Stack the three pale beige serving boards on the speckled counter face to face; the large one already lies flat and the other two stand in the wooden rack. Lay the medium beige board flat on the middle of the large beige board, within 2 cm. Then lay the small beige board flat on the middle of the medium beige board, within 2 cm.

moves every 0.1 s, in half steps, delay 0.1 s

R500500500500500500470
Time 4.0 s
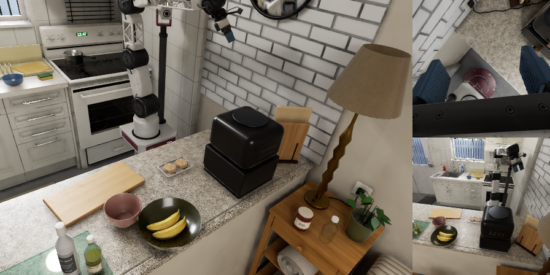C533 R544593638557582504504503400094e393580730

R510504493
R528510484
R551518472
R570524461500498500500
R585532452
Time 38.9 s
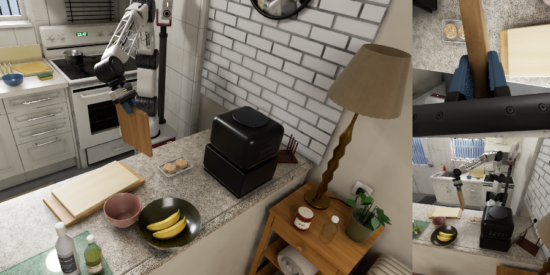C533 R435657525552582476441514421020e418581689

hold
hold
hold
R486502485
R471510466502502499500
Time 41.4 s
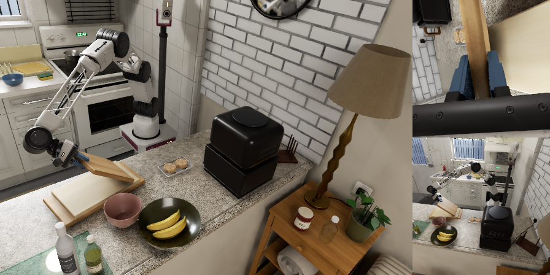C533 R396699480585550514461580454020e392614612

R480540477520500482500
R487530484514500489540
R496516493507500496540
R499506498502500499540
R500500500500500500537
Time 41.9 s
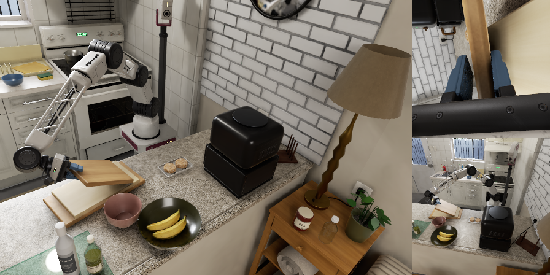C533 R393706476590540519469588463041e388621603

hold
hold
R500498500498500501500
hold
hold
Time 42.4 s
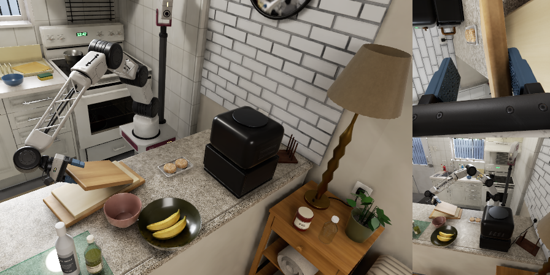C533 R393706476590540519469588463064e388621603

R496516493
R491536489
R489552486
R490554488
R491556489
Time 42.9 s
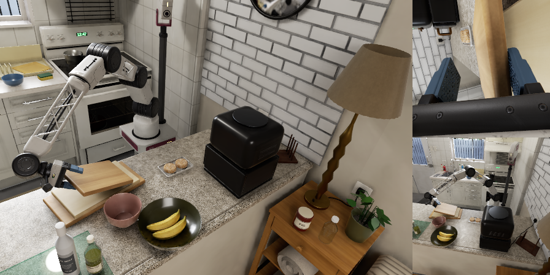C533 R391716474590540519469587463064e386626599

R492550491
R491534489
R486518485
R482508480
R481502479
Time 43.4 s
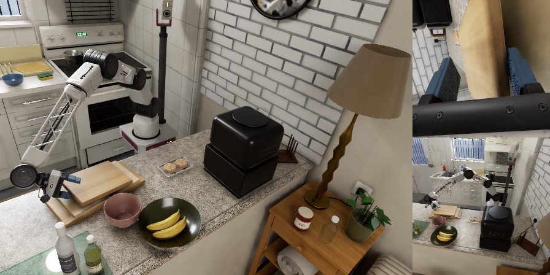C533 R388724470590540519469588463064e384632593

R481498479
R481498479
R481492474
R478482474500500500530
R485458484495500503500
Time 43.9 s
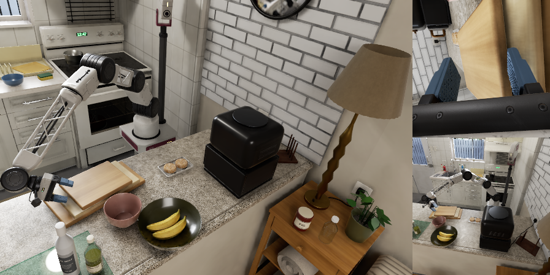C533 R383722464590540519469587463064e381637590

R493436500489500509500
R499430513482500516500
R501448521475500521500
R504452524472500523500
R502454525472500523500
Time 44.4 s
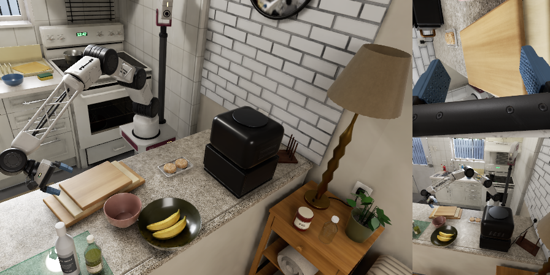C533 R382707467582556510457574449094e385624601

R502454525473500525500
R501454523473500525500
R503454522472500523500
R501458521475500521500
R501468516482500516500
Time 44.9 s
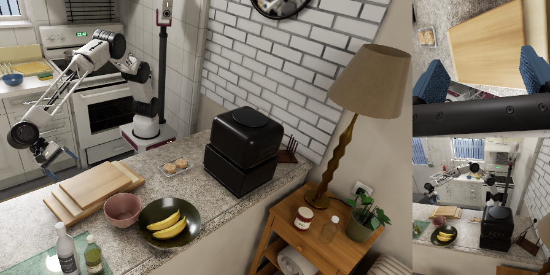C533 R382695473569572494444549433094e391610618

R499478510488500510500
R499492506494500506500
hold
hold
hold
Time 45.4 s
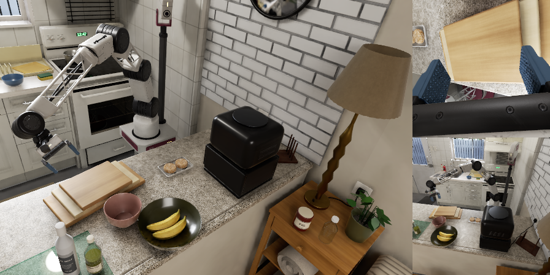C533 R382693474565576490441542431094e393607622

hold
hold
hold
hold
hold
